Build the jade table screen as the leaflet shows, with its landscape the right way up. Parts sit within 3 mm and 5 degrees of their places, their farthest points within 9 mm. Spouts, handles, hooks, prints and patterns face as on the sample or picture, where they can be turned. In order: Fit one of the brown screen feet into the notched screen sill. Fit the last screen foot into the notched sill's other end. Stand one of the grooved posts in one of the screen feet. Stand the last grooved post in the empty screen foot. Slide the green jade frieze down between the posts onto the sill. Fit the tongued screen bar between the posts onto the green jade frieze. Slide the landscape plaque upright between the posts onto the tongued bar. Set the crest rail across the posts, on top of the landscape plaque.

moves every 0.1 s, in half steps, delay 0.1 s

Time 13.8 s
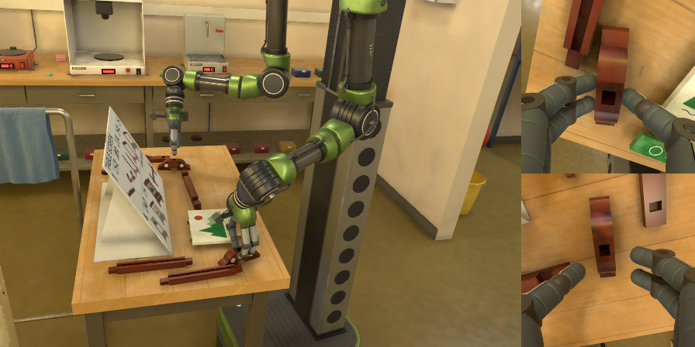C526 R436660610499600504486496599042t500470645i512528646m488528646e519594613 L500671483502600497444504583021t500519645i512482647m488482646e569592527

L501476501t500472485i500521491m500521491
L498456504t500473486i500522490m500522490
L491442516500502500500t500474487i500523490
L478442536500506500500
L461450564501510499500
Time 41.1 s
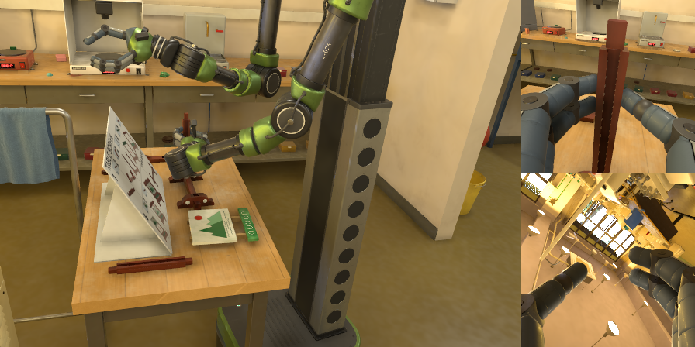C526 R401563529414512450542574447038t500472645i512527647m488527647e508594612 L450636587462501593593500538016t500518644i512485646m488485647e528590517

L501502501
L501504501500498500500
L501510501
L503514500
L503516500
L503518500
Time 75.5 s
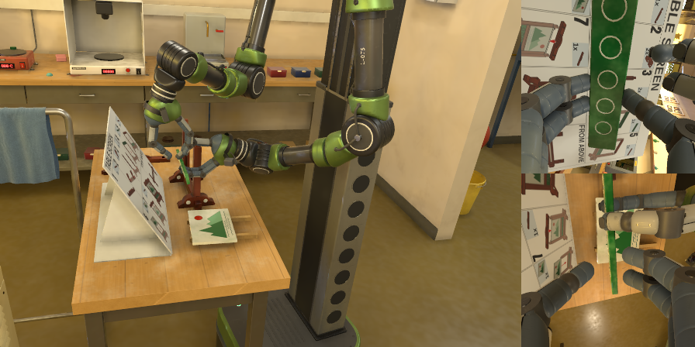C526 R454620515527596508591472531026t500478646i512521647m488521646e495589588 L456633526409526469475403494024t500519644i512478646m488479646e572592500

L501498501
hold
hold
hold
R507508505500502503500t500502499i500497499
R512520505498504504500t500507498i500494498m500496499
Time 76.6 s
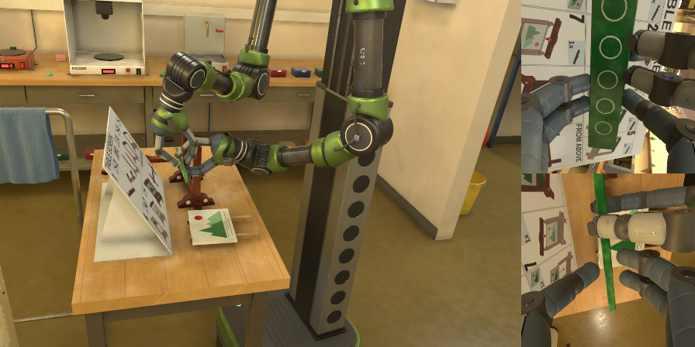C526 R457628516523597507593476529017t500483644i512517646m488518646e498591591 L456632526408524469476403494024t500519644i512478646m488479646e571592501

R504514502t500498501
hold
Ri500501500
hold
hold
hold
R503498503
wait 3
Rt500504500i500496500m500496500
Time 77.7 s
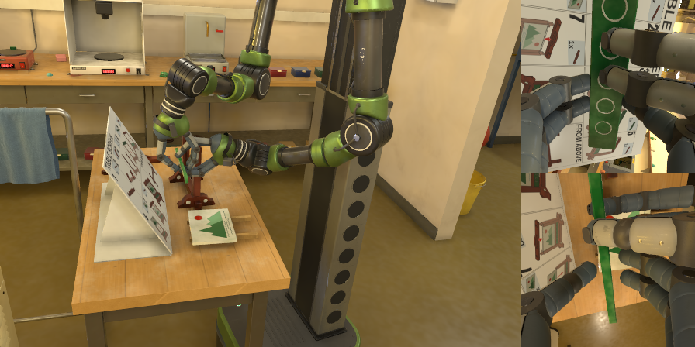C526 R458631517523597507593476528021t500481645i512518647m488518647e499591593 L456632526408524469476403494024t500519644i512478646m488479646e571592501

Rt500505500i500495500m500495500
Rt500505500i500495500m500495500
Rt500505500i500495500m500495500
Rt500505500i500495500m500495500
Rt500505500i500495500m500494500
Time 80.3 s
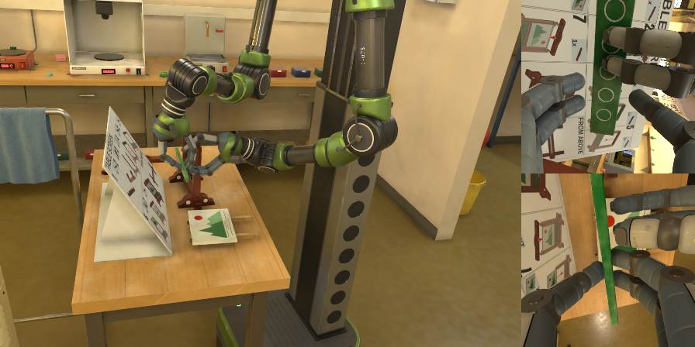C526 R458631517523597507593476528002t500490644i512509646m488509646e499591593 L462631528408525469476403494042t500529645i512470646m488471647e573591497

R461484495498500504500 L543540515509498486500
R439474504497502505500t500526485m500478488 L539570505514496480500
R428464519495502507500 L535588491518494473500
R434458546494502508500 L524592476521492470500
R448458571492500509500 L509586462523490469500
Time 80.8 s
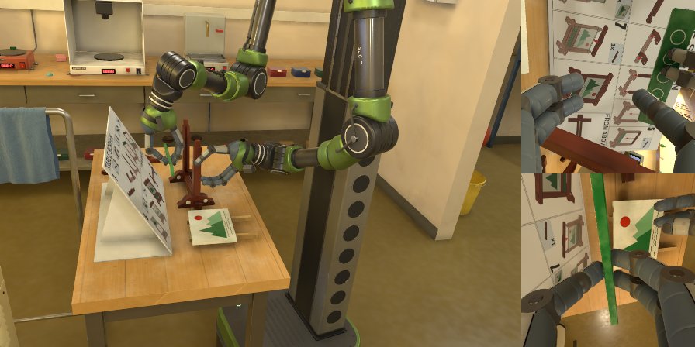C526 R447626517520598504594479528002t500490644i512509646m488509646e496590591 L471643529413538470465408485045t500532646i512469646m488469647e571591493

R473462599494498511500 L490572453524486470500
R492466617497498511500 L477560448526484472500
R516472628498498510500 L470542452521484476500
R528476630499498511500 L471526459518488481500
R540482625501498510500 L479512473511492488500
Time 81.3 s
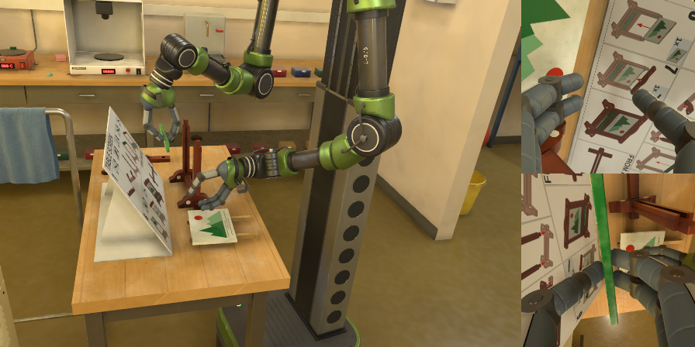C526 R443619539513599500595487530002t500490644i512509646m488509646e502593604 L468658519426560471449421465045t500532646i512469646m488469647e575591496

R543484620501498510500
R540488601501498507500
R533490578
R520494546503498503500
R509496522
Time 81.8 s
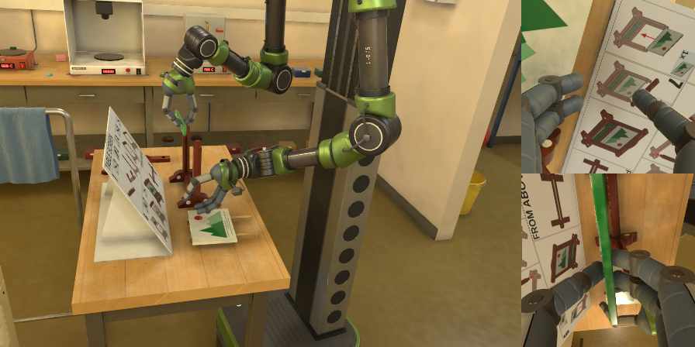C526 R451616561507600500595493531002t500490644i512509646m488509646e518594622 L466659516429564471447424461045t500532646i512469646m488469647e576591499

hold
hold
hold
hold
hold
R515498502508500500500
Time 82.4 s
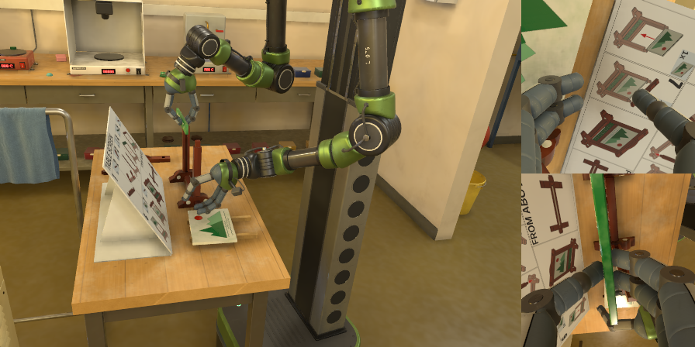C526 R451616563507600501595493531002t500490644i512509646m488509646e520593624 L466659516429564471447424461045t500532646i512469646m488469647e576591499

R530496503517500504500
R541498504527498506500
R541502504529498506500
R530516503524498503500
R517528501514500501500
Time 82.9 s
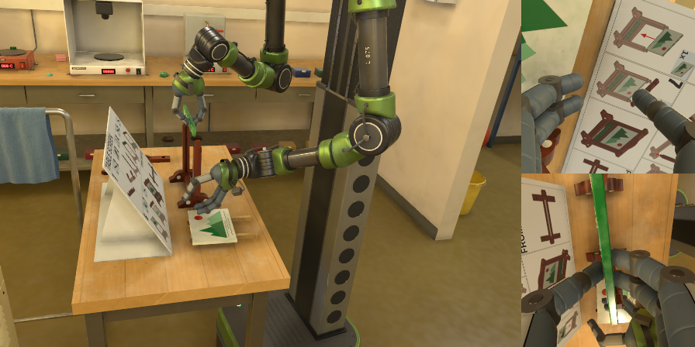C526 R457616564504599516595491531002t500490644i512509646m488509646e518593625 L466659516429564471447424461045t500532646i512469646m488469647e576591499

R507536502506500500500
R504532502
R501524501
R501516501497500500500
R501512501493500498500
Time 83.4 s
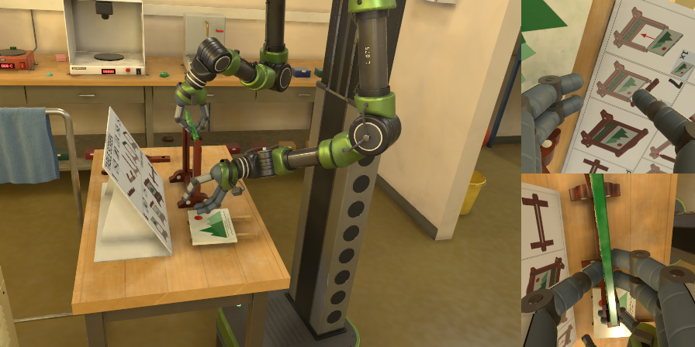C526 R458623564503598520595490531002t500490644i512509646m488509646e518593626 L466659516429564471447424461045t500532646i512469646m488469647e576591499

R501510501489500497500
R501510501488500495500t500525486i500479489m500477487
R500510503485500495500
R501514504485500495500
R501518504485500495500
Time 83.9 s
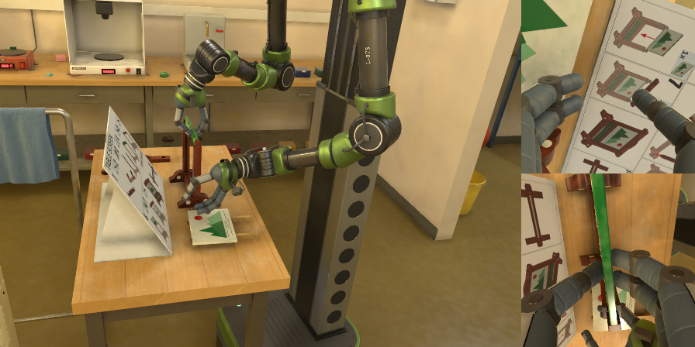C526 R458626564507599512594490532002t500490644i512509646m488509646e521593629 L466659516429564471447424461045t500532646i512469646m488469647e576591499

R501524504489500497500
R501528504490500498500
R501522504
hold
hold
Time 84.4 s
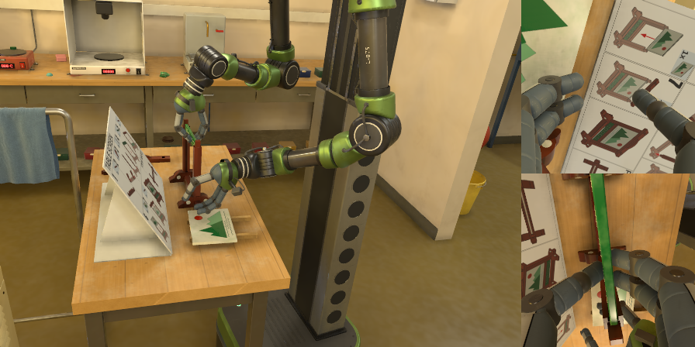C526 R458631564509600504594490532002t500490644i512509646m488509646e525592631 L466659516429564471447424461045t500532646i512469646m488469647e576591499

hold
R500516500
R501536499
R503560500
R503576500
R501584501
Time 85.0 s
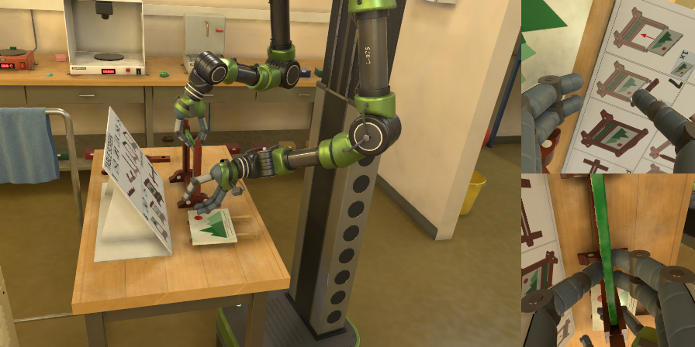C526 R458636564509600504594490532002t500490644i512509646m488509646e526591632 L466659516429564471447424461045t500532646i512469646m488469647e576591499

R501588501
R501588501
R501586501
R501580501
R503570500
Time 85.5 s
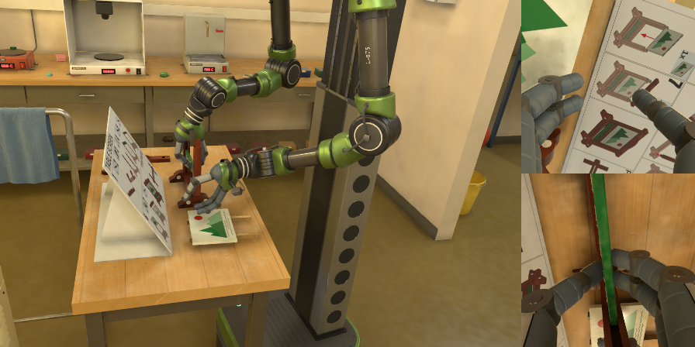C526 R458655564509600504594490532002t500490644i512509646m488509646e526591633 L466659516429564471447424461045t500532646i512469646m488469647e576591499

R501552499
R501534499
R500520500
R501512501
R501506501500500500500
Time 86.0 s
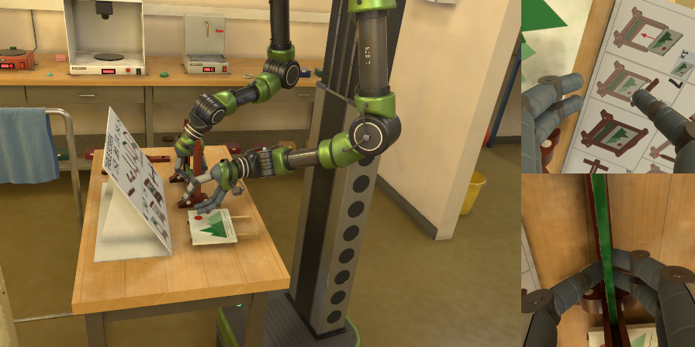C526 R458666564509600504594490532002t500490644i512509646m488509646e525591632 L466659516429564471447424461045t500532646i512469646m488469647e576591499

R501506501
hold
hold
R503504500t500513494i500488495m500488494 L494478508506498495500t500495500i500508500m500505500
R504500502t500499500i500499500m500499500 L489454518512498489500i500510500
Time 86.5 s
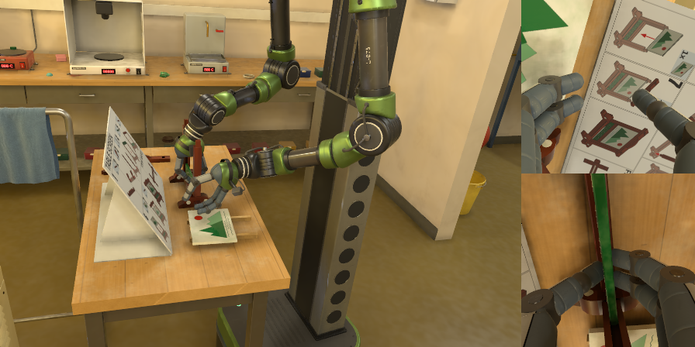C526 R458666564509600504594491532002t500490644i512509646m488509646e525592632 L466659516429564471447424461045t500532646i512470646m488470647e576591499

Rt500498500i500501500m500501500 L481420530521498484500t500495500i500504500m500505500
R504496502t500498500i500503500m500502500 L475396535527500479500t500495500i500504500m500505500
R501476501t500497500i500504500m500504500 L471378539532502476500t500499500i500500501m500501500
R501450501t500492500i500509500m500509500 L471372537534504475500t500493498i500506499m500506499
R501426501t500485500i500514500m500515500 L470374538534506478500t500497500i500502500m500503500
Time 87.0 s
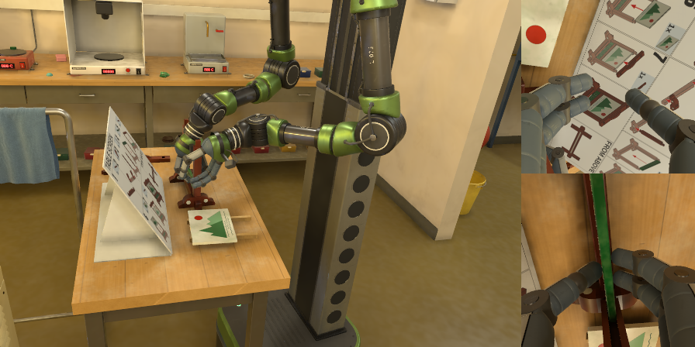C526 R459664564509600504594490532010t500486645i512512646m488512646e525591632 L461641523439578483438440449031t500525646i512477647m488476647e579590498

R501412501t500489500 L470378538534510478500t500494499i500505499m500505499
R500404500 L467382541534514481500t500501501i500499500m500500501
R501402501 L466386543534518481500
R501404504499498501500 L463390546534522481500m500499500
R502408511498494504500 L461392546534526481500t500501500
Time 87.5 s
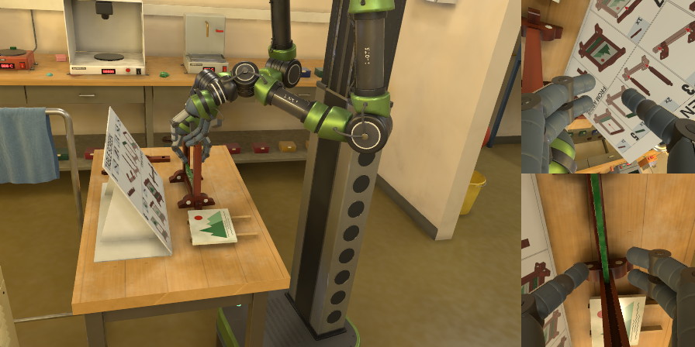C526 R459645564508600504594491532035t500473645i512525646m488526646e526591633 L455615532452587508426465443026t500522645i512480646m488479647e574592505

R503414527499486511500 L458396543534530481500
R502418544500478518500 L458400540532532482500
R498420564503474527500 L457404536531534483500
R493422576505476536500 L459406532531534483500
R488432586510484542500 L459408523531534486500
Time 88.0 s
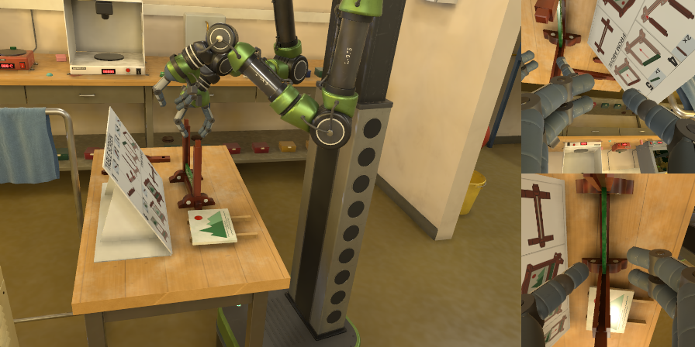C526 R458627572496600504590502544036t500473645i512525646m488526646e532588639 L446594541469587538411489455026t500522645i512479646m488479646e552594514

R482444588513492545500 L461412519529534487500
R478460587514500546500 L464422514525532489500
R474472585514504546500 L471434510520528490500
R473480575514506546500 L483458505513518494500
R471484566513504547500
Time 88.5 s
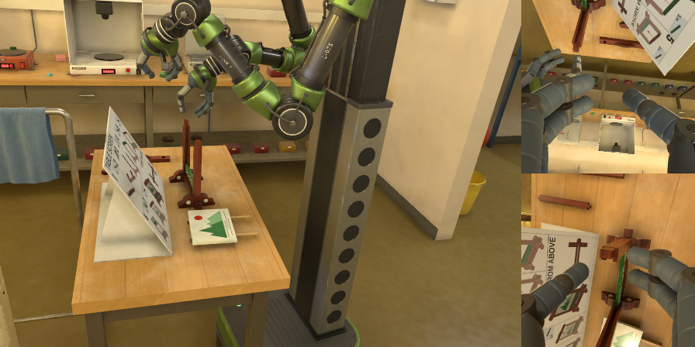C526 R452617591464593512584526549036t500473645i512525646m488526646e548578651 L438577545489580559403504476026t500522645i512479646m488479646e527590514

R470486548511498549500 L501494501
R471488534510492547500
R468490510506484546500
R462492491503478543500
R448492466503472540500
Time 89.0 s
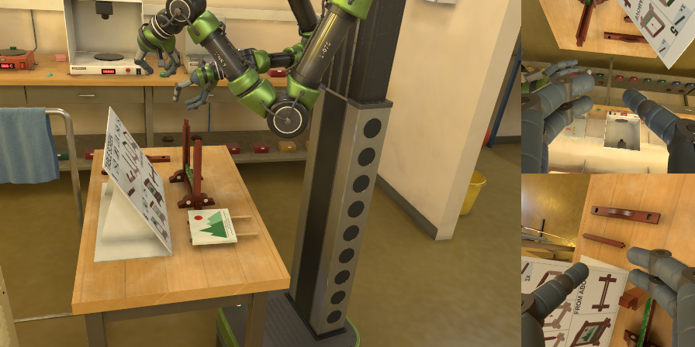C526 R445614599435574516569549554036t500473645i512525646m488526646e558570656 L437576546490579560403505478026t500522645i512479646m488479646e523589514

R432490448504470537500
R417492443504470531500
R407492447506472524500
R406494452509476519500
R412494458513478515500
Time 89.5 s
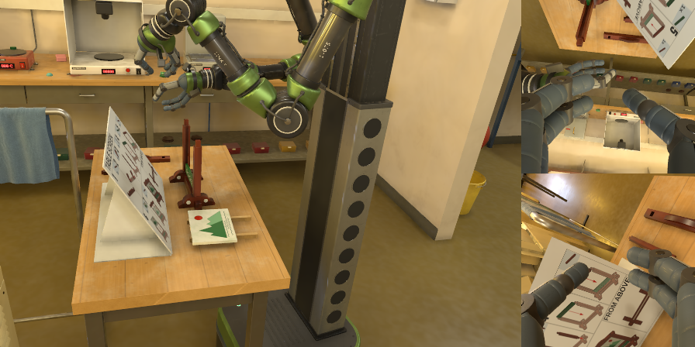C526 R428612589417556502543560567036t500473645i512525646m488526646e558577641 L437576546490579560403505478026t500522645i512479646m488479646e523589514

R423496462518478514500
R436498458520476514500
R447496450523472517500
R451484458520474517500
R446474476515476514500
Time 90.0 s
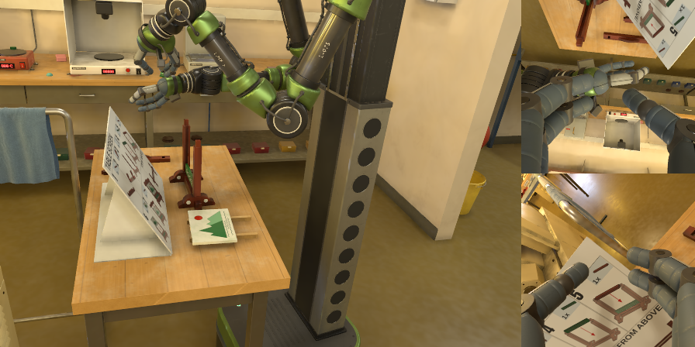C526 R412611579412547494523553581036t500473645i512525646m488526646e547586629 L437576546490579560403505478026t500522645i512479646m488479646e523589514

R436468506511482506500
R426472534509484498500
R426492558512488486500
R431516573516490475500
R445544576520490466500
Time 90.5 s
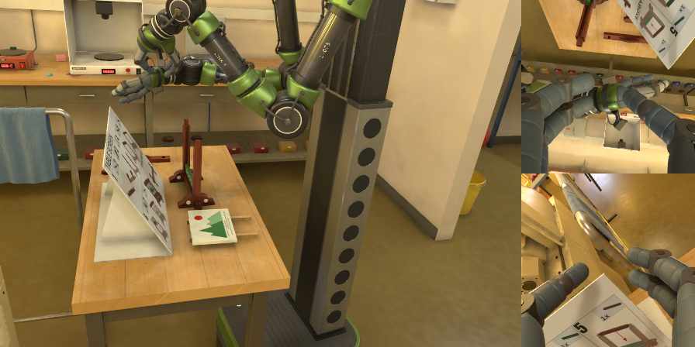C526 R398607583413547487512546588036t500473645i512525646m488526646e536591619 L437576546490579560403505478026t500522645i512479646m488479646e523589514

R456562574522490462500
R472574565522490459500
R483580553522490459500
R492584539521488457500
R498586528521486457500
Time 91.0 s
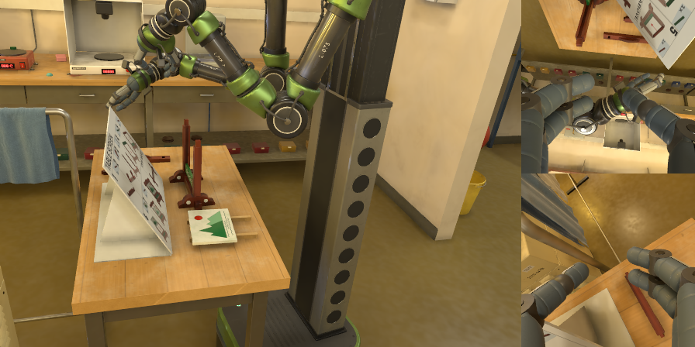C526 R390622597431571490515528595036t500473645i512525646m488526646e519594614 L437576546490579560403505478026t500522645i512479646m488479646e524589514

R503584519521484457500
R509582510519482459500
R514578504518478460500
R517576498518476460500
R522572494516476461500
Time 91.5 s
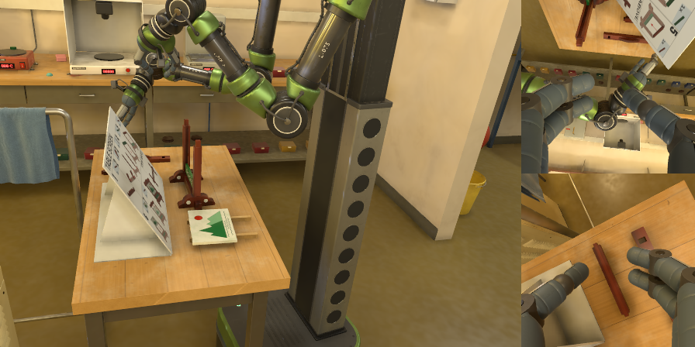C526 R391641601457590494508510599036t500473645i512525646m488526646e505594615 L437576546490579560403505478026t500522645i512479646m488479646e524589514

R525568491516476461500
R528564489515474463500
R531560486515472463500
R533556483515472465500
R532552482512472468500
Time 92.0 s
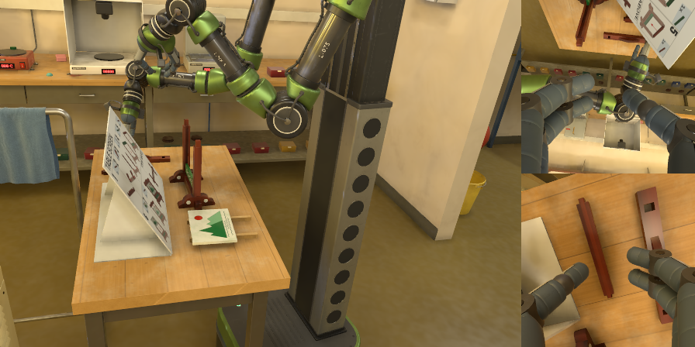C526 R397656599484599499490499599036t500473645i512525646m488526646e492593615 L437576546490579560403505478026t500522645i512479646m488479646e524589514

R528548483510478475500
R522544488505484482500
R515530492503490489500
R506514497502496496500
R504502499
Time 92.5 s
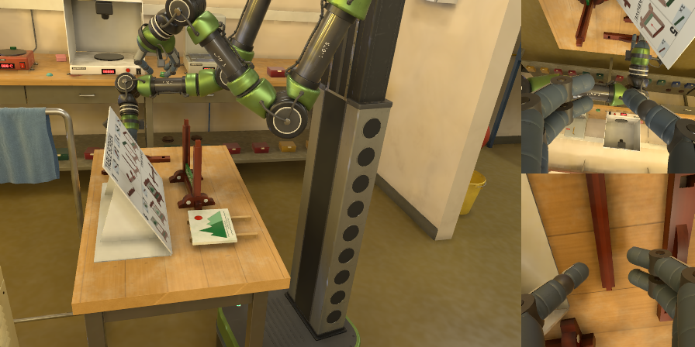C526 R402665596499600504476496597036t500473645i512525646m488526646e483590614 L437576546490579560403505478026t500522645i512479646m488479646e524589514

hold
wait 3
R501498499
R502498496 L504498499
hold
hold
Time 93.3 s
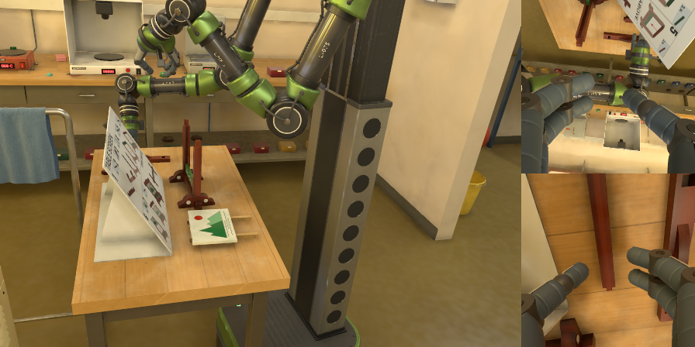C526 R402665596499600504476496597036t500473645i512525646m488526646e483590613 L437576546490579560403505478026t500522645i512479646m488479646e524589514

hold
hold
R501510501t500501500i500499500m500499500
R501522501t500509498i500493499m500493499
R500538500t500501500i500499500m500498500
R499544499500498500500t500510497i500492498m500491498
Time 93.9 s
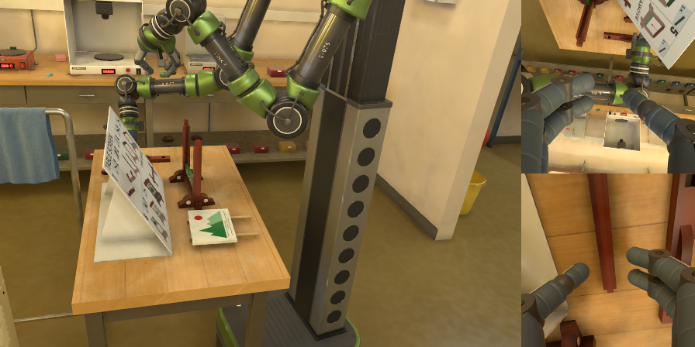C526 R402667596499600504476496597032t500475645i512524646m488525646e482590613 L437576546490579560403505478026t500522645i512479646m488479646e524589514

R499546499t500498501i500501500m500501500
R501542499t500504499i500496499m500496499
R503530500t500495502i500503501m500503501
hold
hold
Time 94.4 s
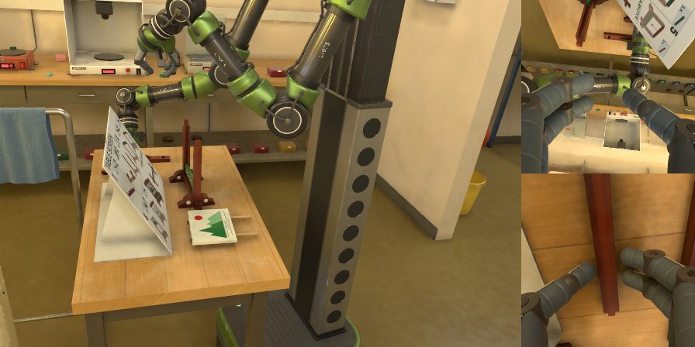C526 R402676596500600504475496597024t500480644i512520645m488520645e478589613 L437576546490579560403505478026t500522645i512479646m488479646e524589514

hold
hold
Rt500501501i500497500m500497500
Rt500502501m500496500
Rt500503501i500496501
Rt500504500i500496500m500496500
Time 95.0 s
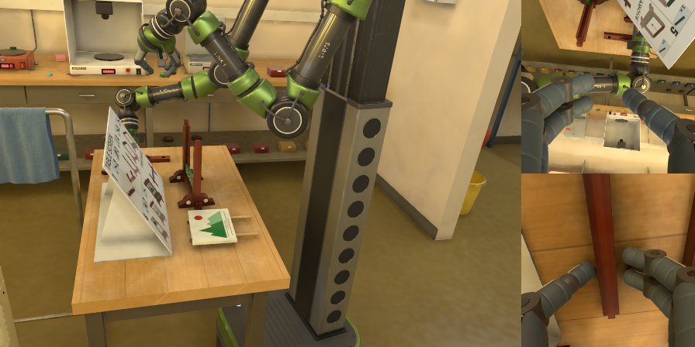C526 R402677596499600504475496597025t500479645i512521646m488520646e478589613 L438576546490579560403505478026t500522645i512479646m488479646e524589514

Rt500504500i500496500m500496500
Rt500505500i500495500m500496500
Ri500495500m500496500
Rt500499500i500495500m500496500
Rt500505498i500496499m500497499
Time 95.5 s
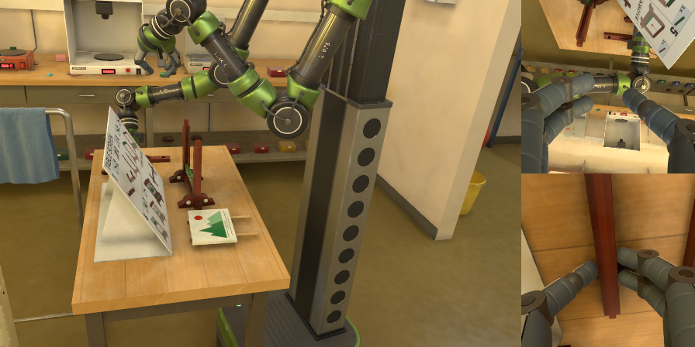C526 R402676596499600504475496597016t500483646i512515647m488515647e478589613 L438576546490579560403505478026t500522645i512479646m488479646e524589514

R503498500t500516493i500489495m500489495
R503478500t500526487i500482491m500482492
R503454500499502501500t500528485i500480490m500480491
R497440503490506504500i500479490
R493440504480510505500t500525487m500479490
